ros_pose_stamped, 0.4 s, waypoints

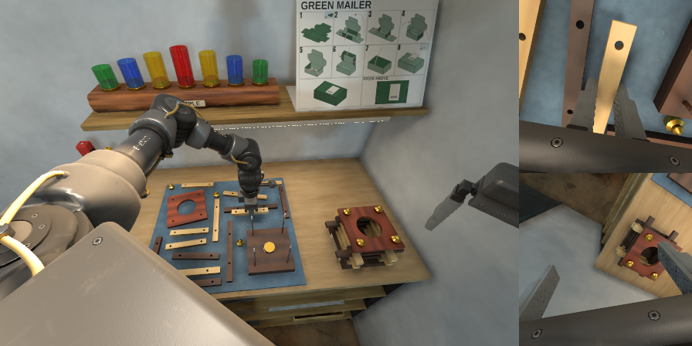R 404 -156 468, 0 0 -100, 19 98 0, 110. L 509 323 53, 0 0 -100, -81 -59 0, 19. Base. Head 32 46. Camera 119 43 762, 59 37 -72, 53 -85 0
right_pose: {position: {x: 0.4043, y: -0.1562, z: 0.4678}, orientation: {x: -0.098, y: -0.995, z: -0.001, w: 0.000}}
right_gripper: {position: 0.1100}
left_pose: {position: {x: 0.5095, y: 0.3235, z: 0.0533}, orientation: {x: -0.892, y: 0.452, z: -0.001, w: 0.000}}
left_gripper: {position: 0.0189}
base: {forward: 0.0000, left: 0.0000, turn_left: 0.000}
head: {pan: 0.555, tilt: 0.800}

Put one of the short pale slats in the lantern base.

right_pose: {position: {x: 0.4038, y: -0.1565, z: 0.4680}, orientation: {x: -0.098, y: -0.995, z: -0.001, w: 0.000}}
left_pose: {position: {x: 0.4751, y: 0.2265, z: 0.1838}, orientation: {x: -0.894, y: 0.448, z: -0.001, w: 0.001}}
left_gripper: {position: 0.0110}
